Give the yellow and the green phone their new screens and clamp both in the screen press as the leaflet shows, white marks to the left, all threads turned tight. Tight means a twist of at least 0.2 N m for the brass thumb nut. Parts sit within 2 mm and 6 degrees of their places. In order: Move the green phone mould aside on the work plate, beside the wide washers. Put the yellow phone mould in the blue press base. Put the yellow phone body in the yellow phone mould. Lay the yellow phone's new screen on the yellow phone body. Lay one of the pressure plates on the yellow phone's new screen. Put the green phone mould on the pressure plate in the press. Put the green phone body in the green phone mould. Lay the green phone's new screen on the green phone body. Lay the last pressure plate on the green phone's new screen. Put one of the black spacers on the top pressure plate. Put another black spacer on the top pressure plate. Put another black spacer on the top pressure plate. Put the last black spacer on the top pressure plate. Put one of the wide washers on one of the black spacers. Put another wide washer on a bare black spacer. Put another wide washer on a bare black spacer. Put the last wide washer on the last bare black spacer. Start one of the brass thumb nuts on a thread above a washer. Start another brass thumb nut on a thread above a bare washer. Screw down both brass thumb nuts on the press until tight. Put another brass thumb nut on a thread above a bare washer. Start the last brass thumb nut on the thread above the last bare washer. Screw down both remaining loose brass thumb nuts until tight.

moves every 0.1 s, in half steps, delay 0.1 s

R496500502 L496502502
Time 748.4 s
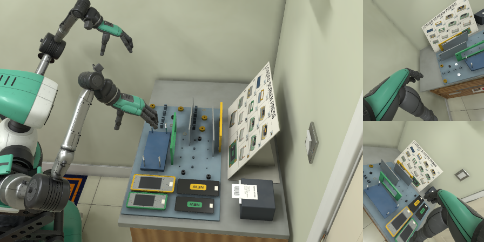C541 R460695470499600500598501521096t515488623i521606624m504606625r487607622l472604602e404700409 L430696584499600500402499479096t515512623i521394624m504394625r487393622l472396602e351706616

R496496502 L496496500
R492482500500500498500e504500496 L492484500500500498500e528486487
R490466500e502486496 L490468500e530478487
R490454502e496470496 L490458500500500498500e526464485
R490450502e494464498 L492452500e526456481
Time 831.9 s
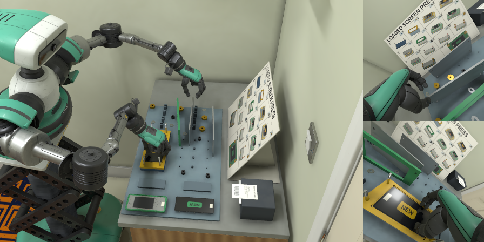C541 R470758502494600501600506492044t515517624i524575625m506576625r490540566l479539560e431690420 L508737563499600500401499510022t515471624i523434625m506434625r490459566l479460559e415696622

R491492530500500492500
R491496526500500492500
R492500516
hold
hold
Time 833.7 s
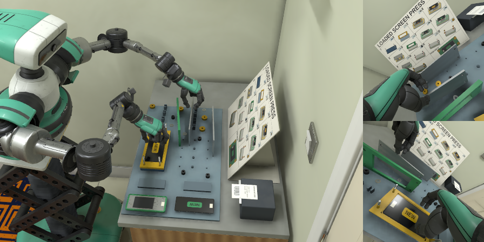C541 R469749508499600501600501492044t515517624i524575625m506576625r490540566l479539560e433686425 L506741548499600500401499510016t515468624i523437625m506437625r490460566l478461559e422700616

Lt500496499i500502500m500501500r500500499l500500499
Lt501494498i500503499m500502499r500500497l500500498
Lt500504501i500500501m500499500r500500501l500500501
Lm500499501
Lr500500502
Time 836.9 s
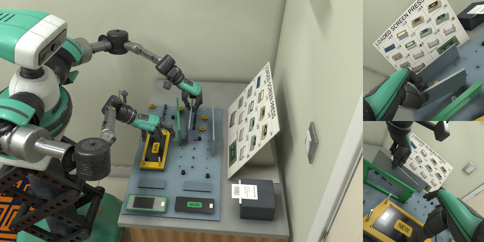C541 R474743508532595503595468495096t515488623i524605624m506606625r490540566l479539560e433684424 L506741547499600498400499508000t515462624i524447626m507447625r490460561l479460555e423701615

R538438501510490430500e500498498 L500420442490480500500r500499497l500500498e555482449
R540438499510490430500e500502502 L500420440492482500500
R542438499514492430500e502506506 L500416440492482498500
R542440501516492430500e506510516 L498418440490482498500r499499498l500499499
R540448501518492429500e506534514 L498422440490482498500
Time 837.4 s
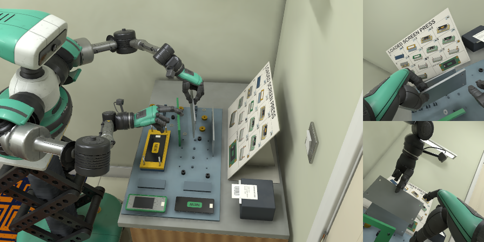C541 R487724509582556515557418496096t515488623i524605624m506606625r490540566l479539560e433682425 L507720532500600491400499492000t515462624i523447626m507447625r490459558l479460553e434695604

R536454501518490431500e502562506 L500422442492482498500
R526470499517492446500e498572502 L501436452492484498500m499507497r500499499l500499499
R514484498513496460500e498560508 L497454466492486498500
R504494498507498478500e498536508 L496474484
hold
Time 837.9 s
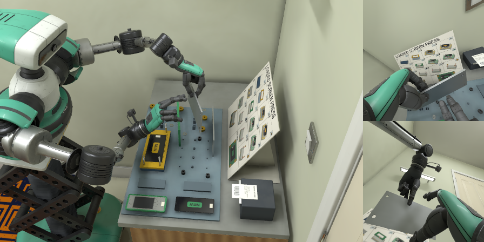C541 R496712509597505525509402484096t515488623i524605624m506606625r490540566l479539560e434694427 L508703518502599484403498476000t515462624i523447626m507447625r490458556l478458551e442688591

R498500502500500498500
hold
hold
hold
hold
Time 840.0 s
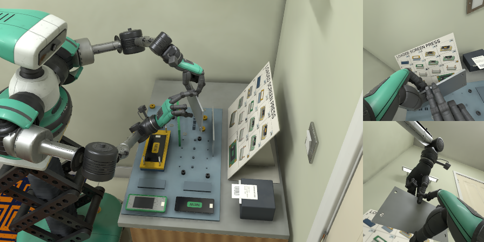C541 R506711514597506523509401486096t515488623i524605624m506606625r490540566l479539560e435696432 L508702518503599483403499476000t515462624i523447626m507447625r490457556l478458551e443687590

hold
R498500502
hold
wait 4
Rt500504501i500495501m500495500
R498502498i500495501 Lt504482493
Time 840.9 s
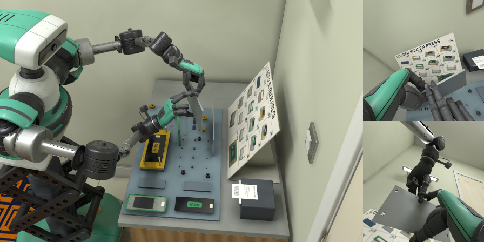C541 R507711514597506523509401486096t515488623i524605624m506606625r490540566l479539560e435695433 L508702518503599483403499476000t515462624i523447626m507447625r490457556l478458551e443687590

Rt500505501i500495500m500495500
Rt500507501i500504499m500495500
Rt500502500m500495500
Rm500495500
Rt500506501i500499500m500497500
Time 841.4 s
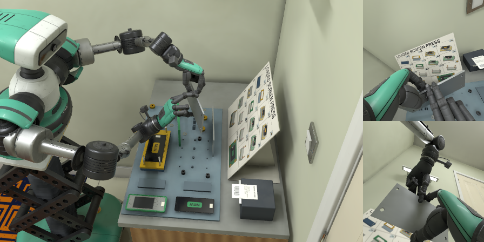C541 R507711514597506523509401486093t515494624i524602626m506600625r490540566l479539560e435695433 L508702518503599483403499476000t516462624i523447626m507447625r490457556l478458551e443687590

Rt500516503i500494502m500493501r500501498l500500498
Rt500526503i500490503m500489501r500500497
Rt500525502i500491502m500487500l501500497
Ri499491502m500486500r500500497l501501497
Rr500500497
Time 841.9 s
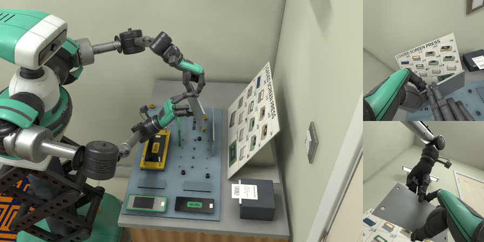C541 R507711514597506523509401487089t515497625i524600626m506600626r490540563l479539558e435695433 L508701518503598483403499476000t516462624i524447626m507447625r490457556l478458551e443687590

Rr500500497l500500498
Rr500500497l500500498
Lt502486495i498508497m499505498
Rr500501497l500501498 Lt501495498i500503499m500502499
L496500500500500502500t500501500i500499500m500499500
Lt500501500i500499500m500499500
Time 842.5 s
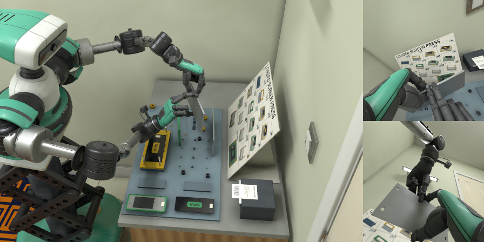C541 R507711514597506523509401487088t515496625i523599626m506599626r491540558l479540553e435695433 L508701518503599483403499476001t516462624i524446626m507446625r490457556l478458551e443687590

Rt501524502r499501499l500501499 Lt500502500i499498500m500498500
Lt500502500i499498500m500498500
L494500500500500498500t500506500i500491500m500494499r500501501l500501501
Rt501525502r500501499l500501499 Lt500509500i500488500m500489499r500500503l500500503
Lt499506500i500492499m499491500r500502506l500501503
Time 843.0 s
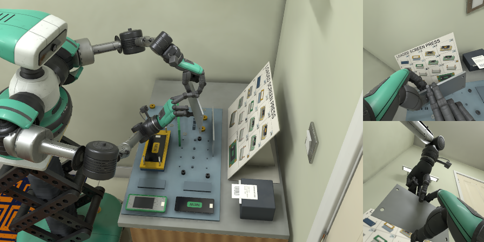C541 R507711514597506523509401486088t515495625i523598627m506598626r490541557l478541552e435695433 L508701518502599483403498476008t516466624i523442626m507442625r490457556l478459551e443687590

Li500497499m499496500r500501503l501502506
Lr500503504
Lm500501500r500502504l500500503
R494500500500502502500 L496500500l500500502
R488502500496504512500 L496490502
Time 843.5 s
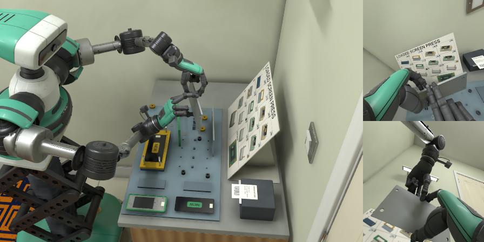C541 R507711514597506523509401486088t515495625i523598627m506598626r490542556l478542551e435695433 L508701518503599483403498476022t515472624i523434625m506434625r490460563l478461558e443687590

R480508501493506526500i500495501r500501500 L494478504r500499501
R464516499487508544500e495484480 L492468510r500499501
R450528497486512558500e495482480 L491472520502502500500r500499501
R438536500486514564500e498488488 L483502542504506502500
R434544500488514566500e498498494 L478538563506508502500
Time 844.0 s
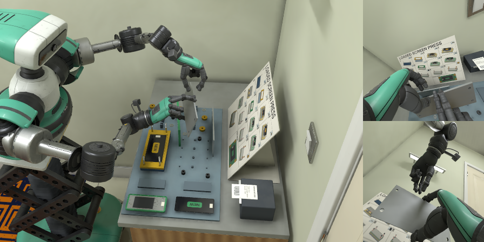C541 R499717513589543513544410493088t515495625i524598627m506598626r490543556l478542551e434691428 L507696521502599484403499477022t515472624i523434625m506435625r490460566l478461559e441685593

R434548500490512568500e500502500 L476562579508510502500
R434550500492512568500e500508504 L474568583508510502500
R434552498494512568500e502516508 L474574583508510502500
R436550498496514568500e502520512 L474570581506508502500
R442554496498514568500e500528512 L472574583506508502500
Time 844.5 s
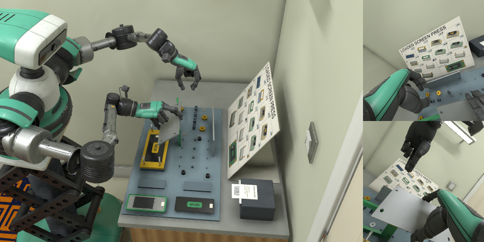C541 R482731512554584501584447492088t515495625i524598627m506598626r490543556l478542551e434692428 L502710540500600490401499484022t515472624i523434625m506435625r490460566l478461559e430692609

R452550495500514564500e498530508 L474570583508510500500
R464540497501510554500e498526506 L474572583508510502500
R478528499503508540500 L474570581508510502500
R490514498501504522500 L478558567508508500500
R496504500500502506500 L483542546506506500500
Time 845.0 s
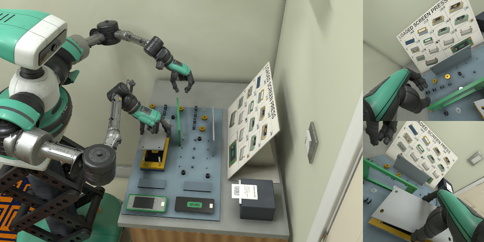C541 R470743511504600499598496483088t515496625i524598627m506598626r490543556l478542551e434699431 L496730562499600497400498493022t515472624i523434625m506435625r490460566l478461559e411694625

L491522524
L494508508502502500500
R498500498500500500500
L496500500500500500500
R496498500
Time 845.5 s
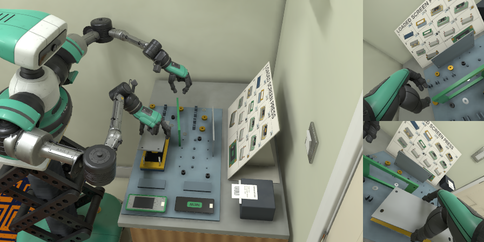C541 R469744511501600499598499482088t515496625i524598627m506599626r490543556l478542551e434699431 L494735568499600500400499496022t515472624i523434625m506435625r490460566l478461559e405693628

hold
hold
hold
R498504498508500498500 L497500478t500499500i500501500
R498506496518500494500 L495500456t501493498i500504499m500503499r500500499
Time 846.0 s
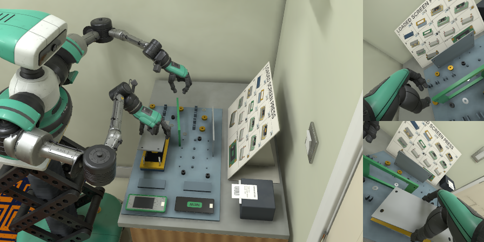C541 R469743511501600499598499482088t515496625i524598627m506599626r490543556l478542551e434699431 L494735568499600500400499496022t515472624i523434625m506435625r490460566l478461559e405693628

R496508494522500493500 L492504430t500499500i500501500m500501500r500500501
R496506494522500493500 L490510416t501493498i500503499m500503499r500500499l501500499
R496504498514500496500 L492516426t501489497i499505498m500505498r500500497l501500497
L493516448t500501500i501500500m500500501r499500500l500500501
R496500502 L495512476t500499500i500501500m500501500r499500500l500500501e529508477
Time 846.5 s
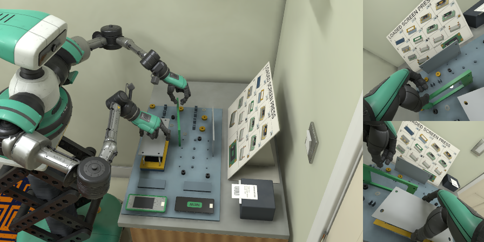C541 R469745511506599515598497482088t515496625i524598627m506599626r490543556l478542551e431703423 L492738550499600500400499496007t516462622i523440624m506439623r490460564l479461557e416698621

Lt499507502i501496501m500498501r500500502l500500502
Lt499505502i500498501m500499501
L496500500
hold
hold
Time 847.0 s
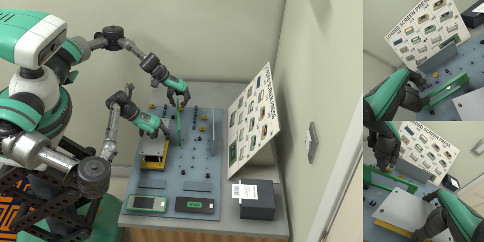C541 R469745511506599515598497482088t515496625i524598627m506599626r490543556l478542551e431703423 L492738548499600500400499496018t515469624i524436625m506437625r490460566l479461559e418699619

hold
R498502500 L496506500498500496500
R498506500 L494512500
R498512500 L494518500
R498514500 L496522500500502502500
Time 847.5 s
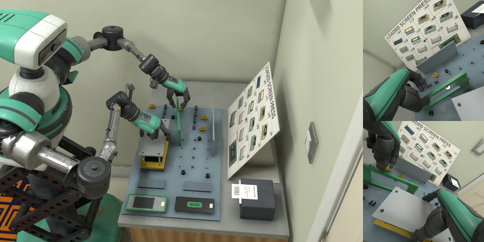C541 R469746511506599515598497482088t515496625i524598627m506599626r490543556l478542551e430704423 L492740548500600499400500496018t515470625i524436626m506437626r490460566l479461559e417699620

R498514500 L498526500
R498512500 L498524500
R496510500 L496518502
R496506500 L496510502
hold
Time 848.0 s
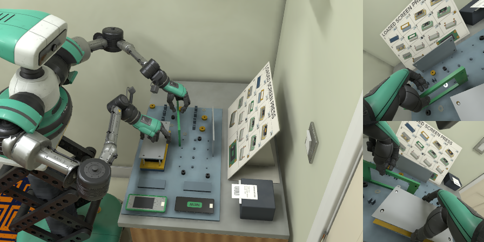C541 R470749511506599515598497482088t515496625i524598627m506599626r490543556l478542551e430705423 L492746548499600499400499497018t515470625i524436626m506437626r490460566l479461559e416700620

L498502500
hold
hold
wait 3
R498508500
R498518500e498502498
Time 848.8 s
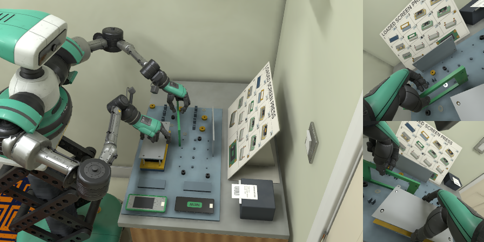C541 R470750511506599515598497482088t515496625i524598627m506599626r490543556l478542551e430706423 L492746548499600499400499497018t515470625i524436626m506437626r490460566l479461559e416701620

R496530498e498508498
R496536498e496514498
R496538498e494518500
R498530500e494512500
R496520500e496510500
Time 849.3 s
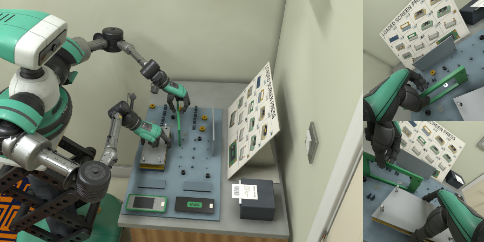C541 R470757511506599515598497482088t515496625i524598627m506599626r490543556l478542551e429708423 L492746548499600499400499497018t515470625i524436626m506437626r490460566l479461559e416701620

R496512500e500506500
hold
hold
hold
hold
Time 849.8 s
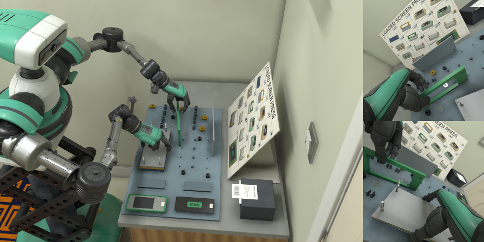C541 R469760511506599515598497482088t515496625i524598627m506599626r490543556l478542551e429709423 L492746548499600499400499497018t515470625i524436626m506437626r490460566l479461559e416701620

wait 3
Rt500512501i499497500m500493500 Lt500494500i500505500m500506500
Rt500501500i500501500m500500501
Rt500499500m500501500 Lt500494500i500506500m500506500
Rt500499500i500502499m500502500 Lt500495500i500506500m500506500
Rt500499500m500502499 Lt500499500i500506500m500504500
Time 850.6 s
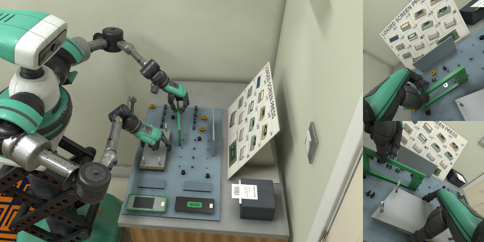C541 R469760511506599515598497482091t515493624i524599627m506600626r490543556l478542551e429709423 L492746548499600499400499497007t515464625i524442626m506443626r490460566l479461559e416701620

Rt500498500m500503500 Li500506499m500501499
Rt500497499m500503500 Lt501492498i499503499m500503498
Ri501503499 L496500500t502484495i499504498m499505497r500500497l500500498
R496492500500500498500t501500500i501504499 L498488502t502479493i498506497m499508497l501500497
R498476500500498492500i501505499 L500472506500498500500t502482493m499508496r500500497
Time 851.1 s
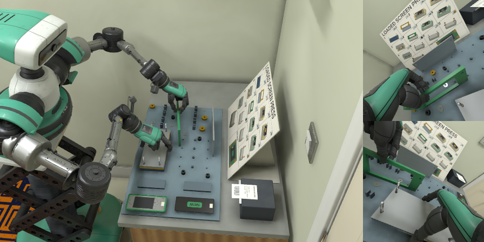C541 R470760511506599515598497482096t515490623i524597627m506604626r490543556l478542551e429709423 L492746548499600499400499497004t515463625i524444626m506444626r490460564l479461558e416701620

R504454500497496474500m500501500 L506448518500496500500t502482494i498509497m500509496r500500497l501499497
R510438500495494456500t500498500i500504499m500502500r500498503l500500503 L511426530500494500500r500500497
R518428500495494444500t500497499i500503499m500502500r500498506l501498505e508470498 L515414540t501483494m499509496l500500498
R526426499494494438500i500503499r500499504l501497506e506468498 L517410544i498509496r500500497l500500498
R532424499496492436500r500500503l500499503e502476494 L519410546
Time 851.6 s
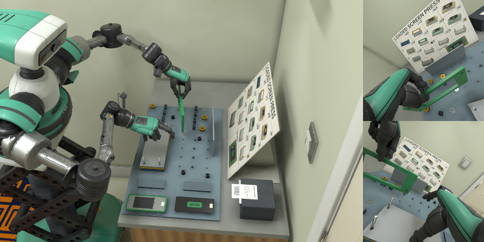C541 R475743510544589512590458487096t515488623i524603625m506606626r490541561l479540556e430703422 L496726556499600499400499494003t515463625i524444626m506445626r490460560l479460554e416695621

R534426499498492436500i500503499r500500502l500500502e502478492 L517412542r500499497l500499498
R536430497502492436500l500500502e500484492 L513430534
R540432497504492436500r500500502e500484492 L509448526
R540436495506492436500r500500502e500490496 L504472514r499499499l500499499
R538442495508494436500r500500502l500500501e502496502
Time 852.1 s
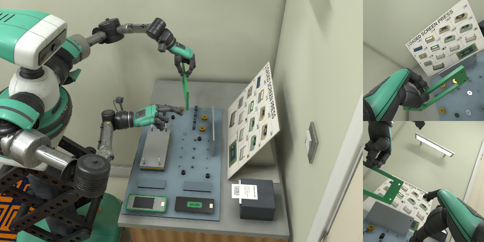C541 R486724510581556517557419491096t515488623i524606624m506606626r490541563l478540558e431698421 L500710564499600499400499494003t515463625i524444625m506445626r490459557l479459552e416691622

R538450495510494436500r500500502e504502510
R534460497510492440500 Lr500498499
R524478497511492450500r500499501l501499501
R514492498509494464500
R504498500505498480500
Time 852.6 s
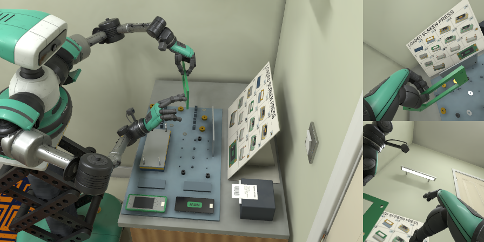C541 R496712509597507525511402484096t515488623i524606624m506606626r490540566l479539560e431699423 L500710564499600499400499494003t515463625i524444625m506445626r490457556l478458551e416690621

hold
hold
hold
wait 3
L501494478498496498500
L505488452498492498500
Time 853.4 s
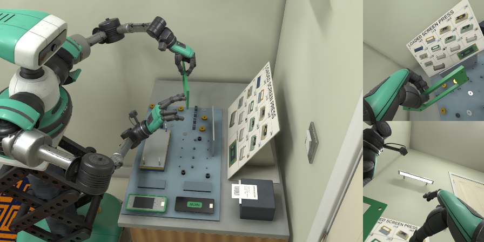C541 R496711509597501525506402483096t515488623i524606624m506606626r490540566l479539560e432701425 L500710564499600500400499494003t515463625i524444625m506445626r490457556l478458551e416690621

L510484422500492498500
L515480402500492498500e584494422
L517476390500490498500e586486408
L515474390500490498500e577484404
L515476390500490498500
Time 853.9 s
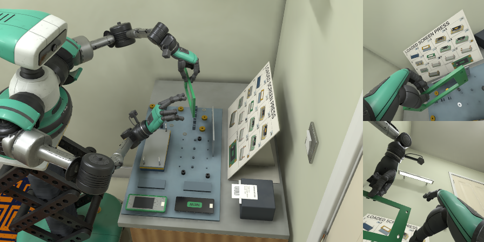C541 R497711509597501525506402483096t515488623i524606624m506606626r490540566l479539560e432700425 L504705543500600499401500486003t515463625i524444625m506445626r490457556l478458551e432689607

L515478396500490498500
L512480414500492496500
L506486438500494496500
L501492468
hold
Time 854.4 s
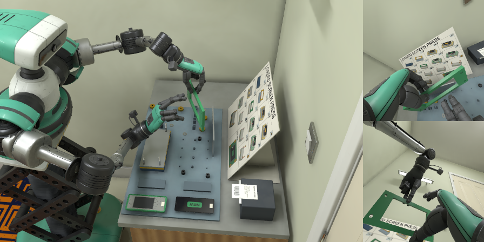C541 R497711509597501525506402483096t515488623i524606624m506606626r490540566l479539560e432701425 L508700519502600500402502478003t515463625i524444625m506445626r490457556l478458551e445685586

hold
hold
hold
hold
hold
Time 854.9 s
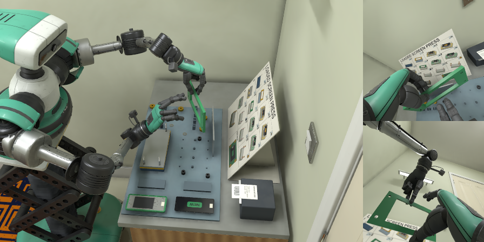C541 R496711509597501525506402483096t515488623i524606624m506606626r490540566l479539560e432701425 L508699518502600499402502478003t515463625i524444625m506445626r490457556l478458551e445684584

hold
R502502504500500496500
R506502506502500494500
R512502510
R518500514500500502500
R526500513e507498522
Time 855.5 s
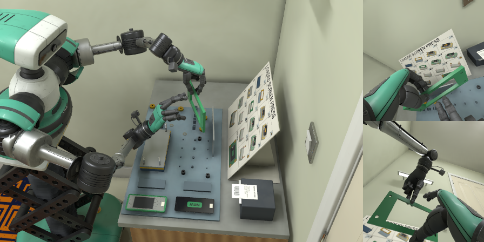C541 R498711510597498525503402482096t515488623i524606624m506606626r490540566l479539560e432702427 L508699518502600499402502478003t515463625i524444625m506445626r490457556l478458551e445684584

R528500513e507498524
R528500511e507502524
R526502509
R518500506
R510500502
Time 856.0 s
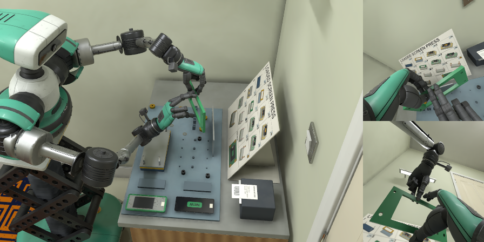C541 R507711513597500525504402482096t515488623i524606624m506606626r490540566l479539560e434701431 L508699518502600499402502478003t515463625i524444625m506445626r490457556l478458551e445684584

hold
hold
hold
Rt500508501i500495501m500496499
R496500500498500500500
Ri500495501m500496500
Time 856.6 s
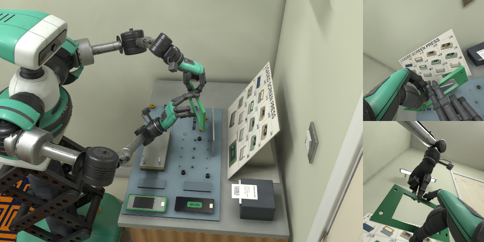C541 R508711514597500525505402482096t515491623i524603625m506603625r490540566l479539560e434701432 L508699518502600499402502478003t515463625i524444625m506445626r490457556l478458551e445684584

Rt500499501i500495500m500499500
Ri500495500
Rt500503502i500499501m500497501
Rt499514503i499496502m500493501r500501498l500500498
Rt500523504i499492502m500489501r500500497 L496500500
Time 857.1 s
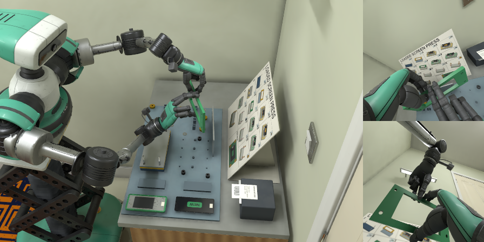C541 R508711514597500525505402483094t515492624i524599625m506602625r490540566l479539560e434701432 L508699518502600499402502478003t515463625i524444625m506445626r490457556l478458551e445684584

Rt500524503i499488501m500488500l501500497
R498500500r500500497l501501497
Rm500488500r500500497
Ri499490502r500500497l500500497
Rr500500497l500500498
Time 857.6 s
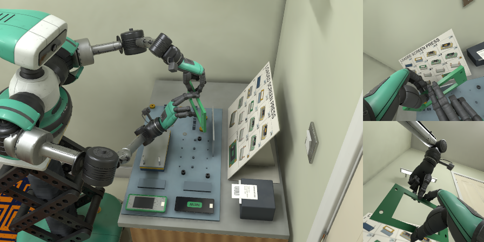C541 R508711514597500525505402483089t515495625i524598626m506601625r490540562l479540556e434701432 L508699518503600499402502478003t515463625i524444625m506445626r490457556l478458551e445684584

hold
Rr500501497l500501498 Lt500487495i498507497m500506497
Lt500495498i499502499m500502499
Lt500501500i500499500m500499500
Rt500521503r499501499l500501499 Lt500501500m500499500
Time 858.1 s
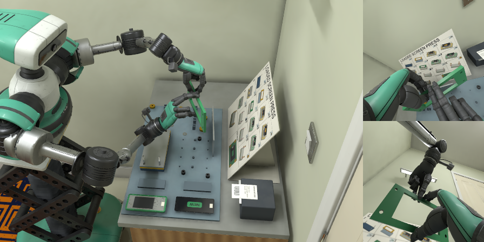C541 R508711514597500525505402483090t515495625i524598626m506601625r491541557l479540553e434701432 L508699518502600499402502478005t515464625i523443625m506444626r490457556l478458551e445684584

Lt500502500i500498500m500498500
Lt500502500i500498500m500498500
Rt500522503r500501499l500501499 Lt500505500i500494500m500494500r500501501l500501501
Lt500507500i500493500m500492500r500500503l500502504
Lr500502506l500501503
Lr500501503l501501505
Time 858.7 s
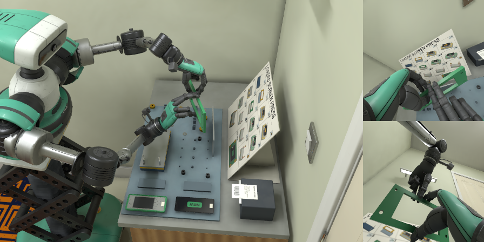C541 R508711514597500525505402483090t515495625i524598626m506600625r490542556l478542551e434701432 L508699518502600499402502478017t515469625i524437626m506438626r490458557l478459552e445684584

Lt501501500r500503504l501501504
Lr500502504l501501504
R494500500500500502500 Ll500500502
R490502500496502512500 L496492500l500500502
R484506500493506524500 L496480500r500499502
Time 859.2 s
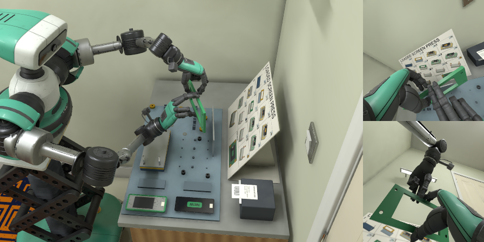C541 R508712514597501525505402483090t515495625i524598626m506600625r490542556l478542551e434701432 L508699518502600499402502478023t515472625i524434626m506434626r490461564l479461559e445684584

R470514499489510540500e498486482 L496468500
R456526499485512552500e498484482 L498470502500502500500
R446532499484514558500e498488488 L506500510500506502500
R442538502486514560500e498498496 L518536518500510502500
R442540502488514560500e500504504 L529566525500514502500
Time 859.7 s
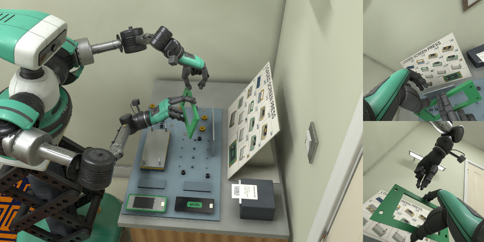C541 R500718513591540515541409491090t515495625i524598626m506600625r490542556l478542551e433697427 L509694518502600499402502480023t515472625i524434626m506434626r490460566l478461560e445682584

R442544502492514560500e502508510 L533582529500514500500
R440546500494514562500e502512514 L533590529500512500500
R442546498496514562500e502516516 L533590529500512500500
R444546498498514562500e500522518 L533588529500512500500
R448546497500516562500t500520503i500490502r500501500e500526518 L533588527500512500500
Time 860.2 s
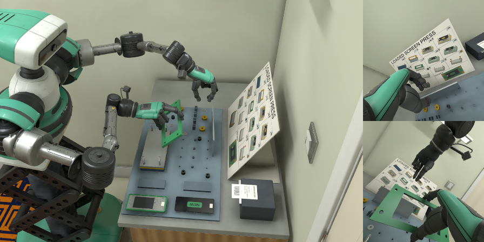C541 R484731512556583501582444489090t515495625i524598626m506600625r490542556l478542551e434699429 L518715525500600499400500492023t515472625i524434626m506434626r490460566l478461560e442692591

R452546497502516562500e498526516 L533588527498514500500
R458546497504514560500 L529590527500512502500
R472536499503510550500 L523572521500510500500
R482526498503508536500 L512552512500508500500
R490512498502504518500 L504526506500506500500
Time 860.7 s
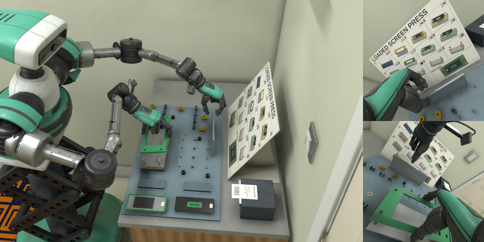C541 R471743512506600499597494477090t515494625i524598626m506600625r490543556l478542551e433706433 L527737532499600499400499503023t515472625i524434626m506434626r490460566l478461560e440700594

L498510502
R498500500500500500500
hold
hold
hold
hold
